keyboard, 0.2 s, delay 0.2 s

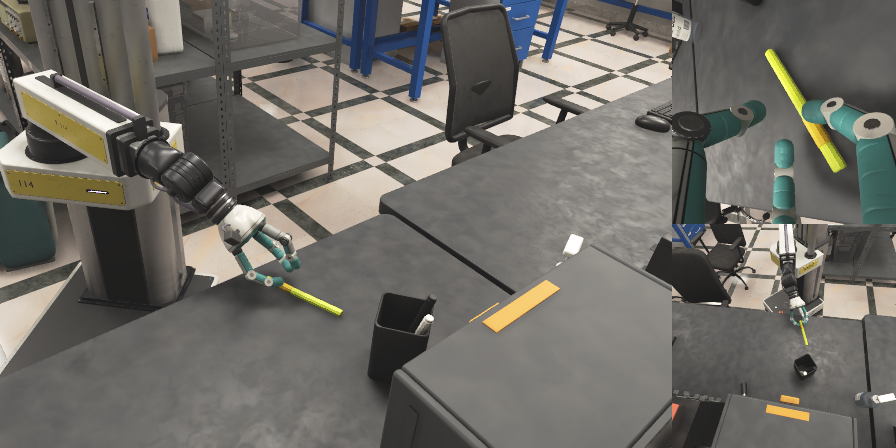R -51 692 826, 75 59 -29, -56 80 21, 35, tips 0 -25 146, 22 13 146, -22 13 147. Camera 746, 4 58 82, 100 -6 0

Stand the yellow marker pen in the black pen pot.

> a5 f8 w4 i1 e1 j3
